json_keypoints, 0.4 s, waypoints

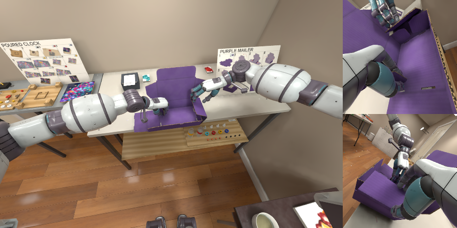R 650 -207 961, 3 39 -92, -10 92 38, 51, tips 21 22 154, 30 94 154, 6 94 154. L 633 17 874, 20 -6 -98, -46 87 -15, 0, tips 19 -49 152, 29 -67 155, 6 -68 155. Base. Head -4 53. Camera 137 -5 1510, 60 -4 -80, -7 -100 0
{"right": {"points": [646.5, -253.2, 1071.3, 653.0, -239.7, 947.0, 646.1, -174.0, 974.4], "thumb": [21.3, 21.9, 153.5], "index": [29.8, 93.7, 154.4], "middle": [5.7, 93.9, 154.4]}, "left": {"points": [609.0, 24.7, 991.6, 628.1, 25.8, 872.7, 637.3, 8.3, 875.6], "thumb": [19.4, -49.4, 151.9], "index": [29.1, -66.9, 155.1], "middle": [6.1, -67.6, 155.0]}, "base": [0.0, 0.0, 0.000], "head": [-0.071, 0.921]}

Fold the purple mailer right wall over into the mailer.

{"right": {"points": [647.6, -253.2, 1067.4, 653.6, -239.8, 943.1, 646.8, -174.3, 970.2], "thumb": [21.6, 22.0, 153.6], "index": [29.8, 94.2, 154.4], "middle": [5.8, 93.7, 154.0]}, "left": {"points": [608.7, 24.8, 980.2, 627.4, 27.0, 861.2, 636.7, 9.5, 864.1], "thumb": [23.1, -60.8, 148.3], "index": [29.2, -55.8, 150.9], "middle": [6.4, -61.4, 152.2]}, "base": [0.0, 0.1, 0.000], "head": [-0.086, 0.919]}
